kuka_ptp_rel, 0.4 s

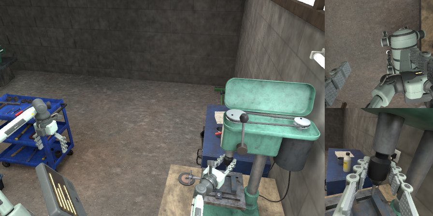R joints 49 133 -37 119 38 -28 -96, 468 -614 1242, 88 -48 0, -48 -88 0, 38. L joints -6 145 49 86 -29 115 -140, 355 215 1259, 0 0 -100, 0 -100 0, 116. Torso joints 291. Camera -408 -487 2010, 85 18 -50, 20 -98 0

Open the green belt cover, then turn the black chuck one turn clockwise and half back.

R: PTP_REL {A1 -5.80, A2 4.46, A3 -10.67, A4 -16.20, A5 0.40, A6 48.81, A7 0.14}
R: GRIP(27.6)
L: PTP_REL {A1 0.23, A2 0.00, A3 0.08, A4 0.06, A5 0.12, A6 0.09, A7 0.12}
